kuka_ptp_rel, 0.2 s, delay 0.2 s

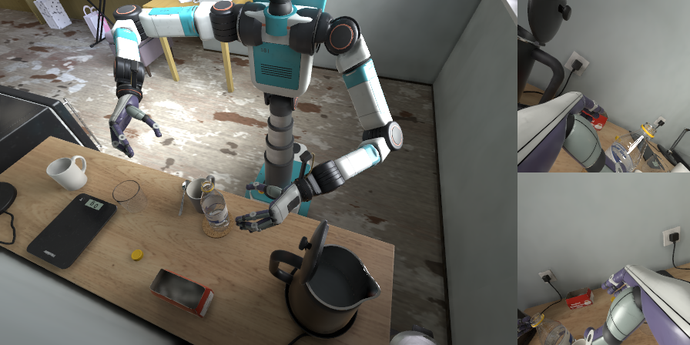R joints 88 81 -87 123 -121 26 -79, 540 -215 1055, 28 80 -53, 94 -33 0, 70, tips 15 5 122, 21 90 123, 4 90 123, -13 91 120, -28 90 104. L joints 25 39 -24 107 73 -27 54, 576 89 968, 16 -97 -20, -99 -15 -5, 88, tips 15 4 122, 21 -98 121, 4 -99 123, -13 -99 119, -28 -97 101. Torso joints 371. Camera 857 255 1501, -57 -25 -78, -36 93 -4

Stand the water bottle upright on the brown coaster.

END
